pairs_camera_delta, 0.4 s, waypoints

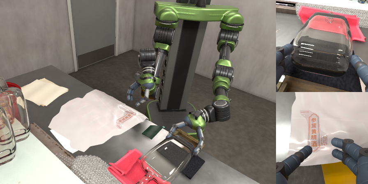R -19 42 987, -52 85 11, -68 -48 56, 34, tips 0 -26 145, 12 25 146, -12 25 146. L 178 205 804, -57 68 -46, -81 -37 46, 103, tips 0 60 146, 12 -59 147, -12 -60 147. Camera 1403, 7 -83 -55

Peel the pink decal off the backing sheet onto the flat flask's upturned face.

R: position x=-14 y=+19 z=-17 rotation rx=+7.6 ry=+16.0 rz=-4.7 grip=-1 thumb thumb_x=+0 thumb_y=+0 thumb_z=+0 index index_x=+0 index_y=+0 index_z=+0 middle middle_x=+0 middle_y=+0 middle_z=+0 | L: position x=+0 y=+0 z=+0 rotation rx=+0.0 ry=-0.1 rz=-0.1 grip=-15 thumb thumb_x=+0 thumb_y=-9 thumb_z=+1 index index_x=+0 index_y=+6 index_z=+2 middle middle_x=+0 middle_y=+10 middle_z=+2
